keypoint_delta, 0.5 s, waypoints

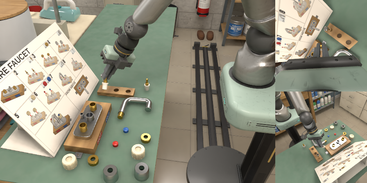R -120 520 749, -50 86 4, 79 44 44, 6. Camera 644, -1 62 78, 100 1 0

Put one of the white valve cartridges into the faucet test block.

R475497402500491554484475561
